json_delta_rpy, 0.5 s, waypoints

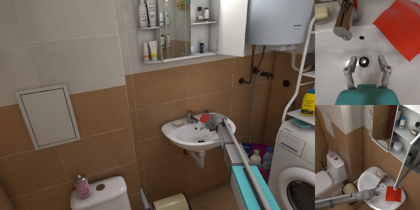R 412 -850 836, 54 -53 -65, -70 -71 0, 49. Camera 172 364 1531, 40 -83 -38, -91 -40 -8

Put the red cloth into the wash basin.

{"arm": {"position": {"x": -38.4, "y": -77.9, "z": 32.1}, "rotation": {"roll": -8.4, "pitch": -8.5, "yaw": 0.6}, "grip": 0.85}}
